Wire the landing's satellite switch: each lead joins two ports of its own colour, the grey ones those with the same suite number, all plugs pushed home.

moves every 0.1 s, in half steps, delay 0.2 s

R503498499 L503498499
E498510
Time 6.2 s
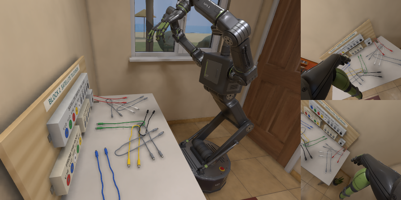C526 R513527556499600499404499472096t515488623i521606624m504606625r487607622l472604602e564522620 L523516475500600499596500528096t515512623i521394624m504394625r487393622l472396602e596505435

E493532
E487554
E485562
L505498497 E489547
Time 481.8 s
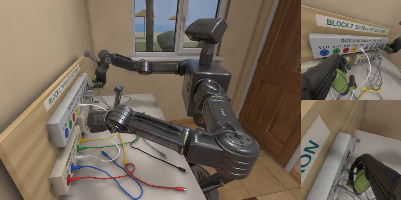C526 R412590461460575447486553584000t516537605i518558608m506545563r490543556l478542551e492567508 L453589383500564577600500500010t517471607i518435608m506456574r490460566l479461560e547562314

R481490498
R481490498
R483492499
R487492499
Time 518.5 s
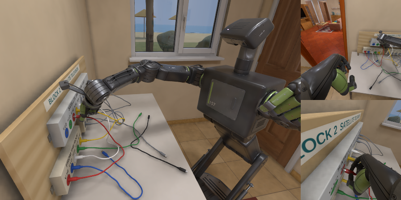C526 R428591386457590492481500598000t516536605i519556607m506545563r490543555l478542550e497548427 L563539324467582547583500556010t517471607i518435608m506456574r490460566l479461560e650551289

R509498507
R511498507t503513493i502488492
R508496505t503508496i501492495m500500499
Rt502507497i501493496
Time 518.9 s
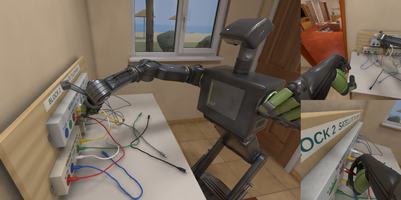C526 R429591386457590492481500598000t518535605i519556607m506545563r490543555l478542550e496548429 L562539324468582547583500556010t517471607i518435608m506456574r490460566l479461560e650551289

hold
Ri501493496
hold
hold
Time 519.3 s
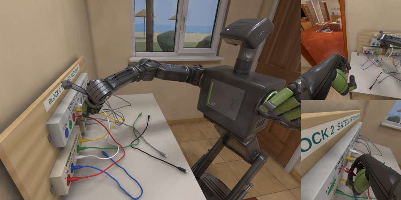C526 R429590386457590492481500598001t518535606i519557607m506545562r490543555l478542550e496547429 L563539324467582547583500556010t517471607i518435608m506456574r490460566l479461560e650551289

hold
R504498504
hold
hold
hold
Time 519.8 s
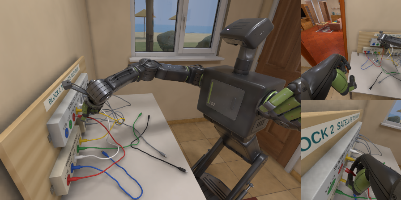C526 R429590386457590492481500598001t518535606i519557607m506545562r490543555l478542550e496547429 L563539324467582547583500556010t517471607i518435608m506456574r490460566l479461560e650551289

L479516508500494500500
L455536512502486502500
L436552516502480502500
L426562517504478502500
L422566519504476502500
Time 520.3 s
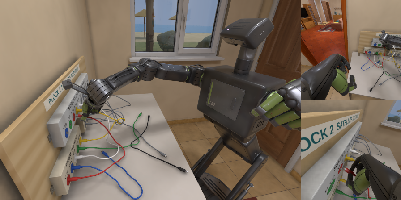C526 R429590386457590492481500598001t518535606i519557607m506545562r490543555l478542550e496547429 L556545325464581546578500562010t517471607i518435608m506456574r490460566l479461560e647550287

L422566521502474504500
L420566521502474504500e427478489
L420566519502474504500
L424562517502476504500
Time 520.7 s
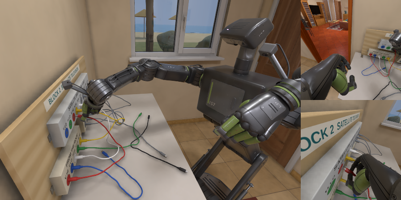C526 R429590386457590492481500598001t518535606i519557607m506545562r490543555l478542550e496547429 L538560329454579540566500575010t517471607i518435608m506456574r490460566l479461560e633547285

L428560518502478504500
L440548515502480504500
L457536512500484504500
L477518508500492502500
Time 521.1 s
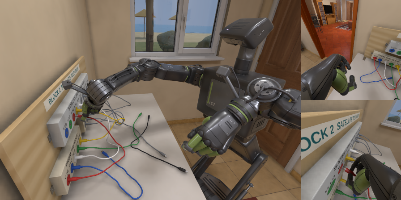C526 R429590386457590492481500598001t518535606i519557607m506545562r490543555l478542550e496547429 L521574332446577533553500585010t517471607i518435608m506456574r490460566l479461560e614545285

hold
R502498502t500508496m500500501 L502498500
hold
hold
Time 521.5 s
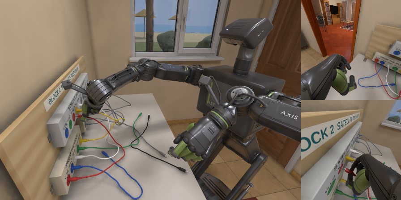C526 R429590386457590492481500598001t518535606i519557607m506545562r490543555l478542550e496547429 L516577333444577531548500588010t517471607i518435608m506456574r490460566l479461560e609546285

R502502502500496500500
R504504504502490500500
R504504504502488500500
R502504504502488500500
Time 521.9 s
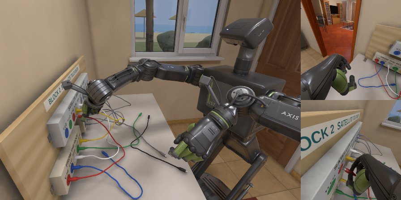C526 R429591386457590491479500598001t518535606i519557607m506545563r490543555l478542550e495547431 L516577333444577531548500588010t517471607i518435608m506456574r490460566l479461560e609546285

hold
hold
hold
hold
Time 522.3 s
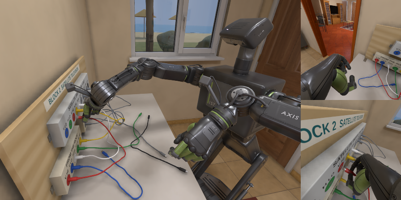C526 R429592387457590489473498596001t518535606i519557607m506545563r490543555l478542550e495547433 L516577333444577531548500588010t517471607i518435608m506456574r490460566l479461560e609546285

hold
R504498500
hold
R502498502
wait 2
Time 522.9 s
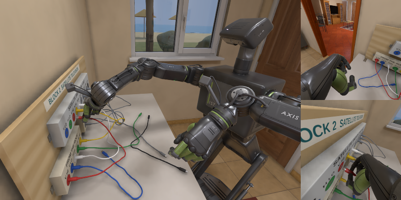C526 R430592386457590490473498596001t518535606i519557607m506545563r490543555l478542550e495547433 L516577333444577531548500588010t517471607i518435608m506456574r490460566l479461560e609546285

R496496502500502500500
R492496501498506500500
R492496501
R492496501
R494494501
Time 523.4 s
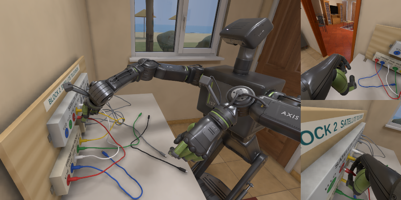C526 R428592386457590490475499597001t518535606i519557607m506545563r490543555l478542550e495548431 L516577333444577531548500588010t517471607i518435608m506456574r490460566l479461560e609546285

R496494502
R494492501500500500500i502491495
R494490501t501510496i502490494
Rt502512494i503488492 L500498502
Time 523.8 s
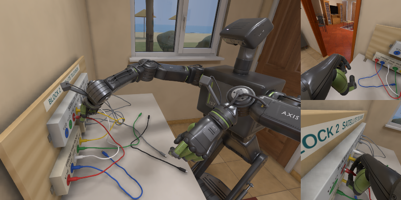C526 R427591386458590490475499597001t517535606i519557607m506545563r490543555l478542550e496548429 L516577333444577531548500588010t517471607i518435608m506456574r490460566l479461560e609546285

Rt502513493i503487491
Rt503515492i503485490
Rt503516491i504484489
hold
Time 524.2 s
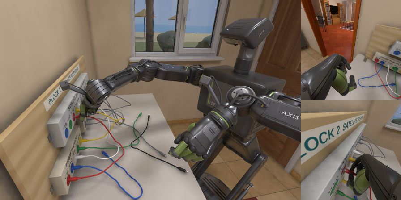C526 R427591386458590490476499597001t516535605i519557607m506545563r490543555l478542550e496548429 L516577333444577531548500588010t517471607i518435608m506456574r490460566l479461560e609546285

hold
R496494500499504508500t504519489i504481486r500500501l500500501
R496494498497510514500t506527481i507474478e505496484
R492494495497508512500t507528479i507473476
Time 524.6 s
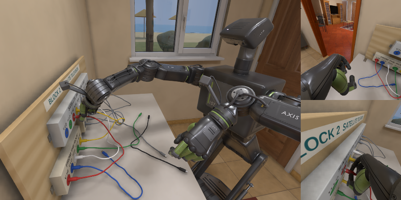C526 R426591386456589491477499597000t515536605i519557607m506545563r490543556l478542550e496548429 L516577333444577531548500588010t517471607i518435608m506456574r490460566l479461560e609546285

R487492493t507529478i507472475
R482492494t507528479r500500499
R482492494
R480492494
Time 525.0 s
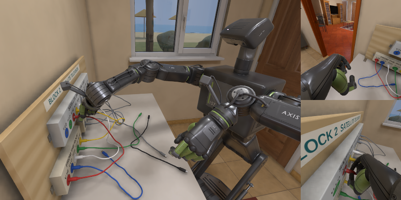C526 R425591385452587492481499598000t514539605i518559608m506545563r490543556l478542551e497548425 L517577333444577531548500588010t517471607i518435608m506456574r490460566l479461560e609546285

R480492494
hold
hold
R490494497
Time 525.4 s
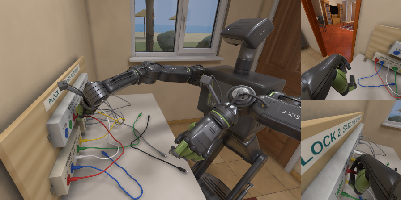C526 R424590385452587492481499598000t513540604i518560608m506545563r490543556l478542551e498549423 L517577333444577531548500588010t517471607i518435608m506456574r490460566l479461560e609546286

hold
hold
R496496500t505514491i504481490 L483518511500502498500t500495500i500505500
R502498502500500500500t500499500i500499500 L468538523498504496500e455502510
R502498500t500498500i500502500 L455554536496506496500i501505500e436506514
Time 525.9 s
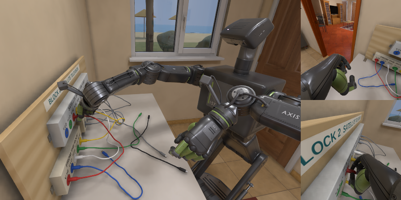C526 R424590385451587492481499598000t513540604i518560608m506545563r490543556l478542551e498549424 L516577333444577531548500588009t517471607i518435608m506456574r490460566l479461560e607546286

R502496500t499496500i499504500 L450560542496508496500e428518518
R514480503500496500500t501492500i499505499m500499503r500499502l500500501 L448564545496508496500e424524523
R531460509500492500500t503492501i500505499m500499506r500497503l501498505 L448566545496508496500t500503499i500501499e423526529
R553452515500488504500t504494501i500502499r500499505l500499503 L448566545496508496500t500500498i500504498m500500499r500499499l500500499e429528530
